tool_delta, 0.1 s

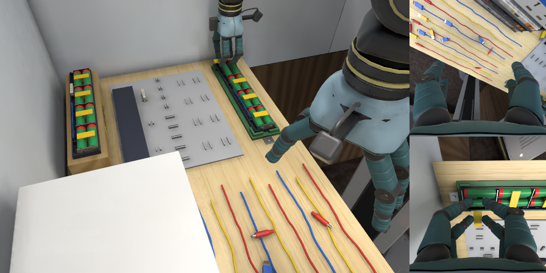R 64 500 782, -1 100 0, 30 0 -95, 14, tips 18 -15 131, 19 15 131, -19 15 131, -19 -15 131. L 146 293 218, 0 100 0, -73 0 68, 112, tips 19 66 131, 19 -66 131, -19 -66 131, -19 66 131. Base. Camera 561, 0 73 69, 100 0 0

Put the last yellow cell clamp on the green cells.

R528504504499501500499t500500500i500500500m500499500r500502499 L500500500 B500500500
